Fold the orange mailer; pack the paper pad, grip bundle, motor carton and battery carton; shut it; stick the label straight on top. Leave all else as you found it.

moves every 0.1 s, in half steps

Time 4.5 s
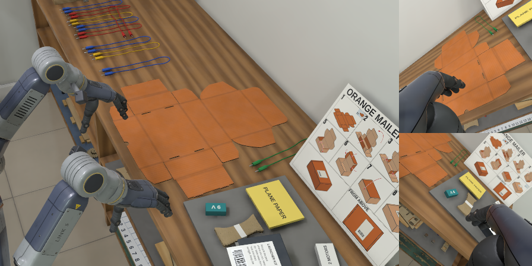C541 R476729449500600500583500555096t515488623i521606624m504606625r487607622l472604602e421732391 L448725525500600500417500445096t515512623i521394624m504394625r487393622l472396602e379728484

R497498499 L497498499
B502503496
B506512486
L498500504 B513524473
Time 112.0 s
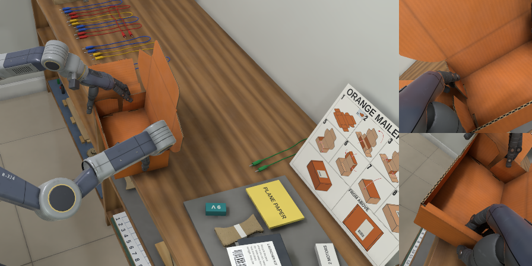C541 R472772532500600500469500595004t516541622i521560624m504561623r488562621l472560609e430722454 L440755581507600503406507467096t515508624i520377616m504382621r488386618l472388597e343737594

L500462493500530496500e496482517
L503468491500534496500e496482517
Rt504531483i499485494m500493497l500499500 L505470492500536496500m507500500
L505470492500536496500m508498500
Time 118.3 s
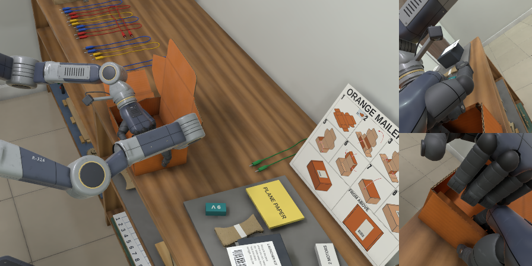C541 R487772537500600500451500587003t516543622i521562625m504560624r488559620l473558609e445717466 L470759533518595473447532579000t555409568i519466572m505460564r490462558l487472573e377733590

Li501498496l501498497
Li501497497
Rt498523489i500482493l500501500 Li500497497r500501501l501498497
Rt497516493i500486495m501491496r500499500 Li500497497l501498497
Rt497512495i500489496m501493496 Li500497497
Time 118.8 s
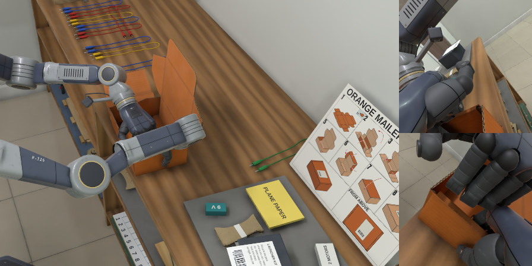C541 R486772537499600500451500587004t516542623i521561625m504560624r488559620l473559609e445717466 L471759533520594473447533578000t555409568i520460566m505460564r491461558l487471570e377734590

Rt497509496i500492497m501494497r499500500 Li500497497l501498497
Rt498507497i500493498m500495497
Rt498506498i500494498m500495498 Ll500498497
Rt498505498i500493498m500496498
R494494502i500494499m500497499r500501501 Ll500498497
Ri500495499 L498516497499504503500l500498497
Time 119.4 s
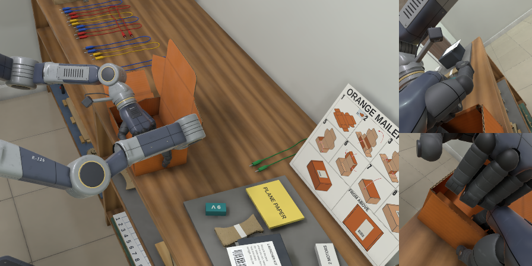C541 R486772537499600500451500587005t516541623i522561625m504560624r487559620l473559609e445717466 L470759533520594473447533578000t555409568i520458564m505460564r491461558l486470568e377734590

Rt498505499m500498499 L500528496499506503500
L498536497l500498497
Rt499504499r501499500 L496542498500504507500
Rt502507498m501499501 L496544498
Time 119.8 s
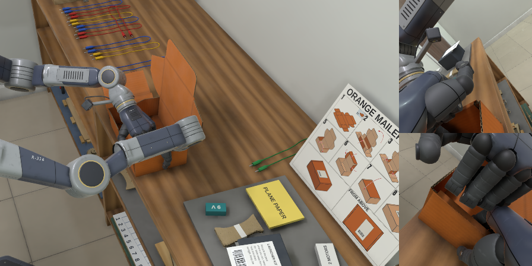C541 R486774536499600499451500587005t514540623i522562625m504560623r487560621l473559609e445717467 L471761532523594473450535579000t555409568i520458564m505460564r491461558l486470565e376735589

L494546499l499498498
Ri499495498 L494548499
L493552500
L493556500l499498498
